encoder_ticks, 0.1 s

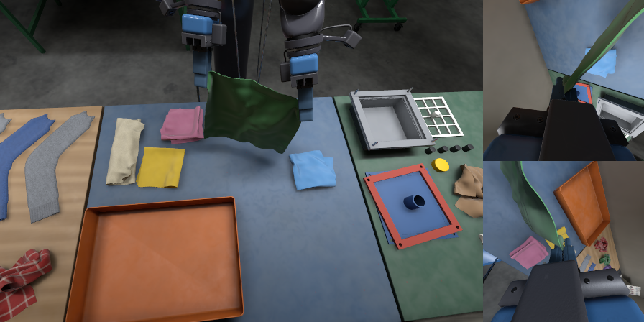R joints -45 -12 137 -27 -100 -39, 377 -59 313, 57 -6 -82, 78 -26 57, 6. L joints -21 -10 133 -25 -91 -88, 456 175 309, 59 23 -77, -80 27 -53, 6. Torso joints 841. Base. Camera 738 10 704, -39 5 -92, 0 100 6
1533,1909,3612,1737,909,1601,6,1811,1935,3557,1759,1009,1041,6,841,0,0,2048

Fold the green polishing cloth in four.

1534,1912,3610,1736,901,1596,6,1788,1937,3544,1710,1010,1065,6,841,0,0,2048
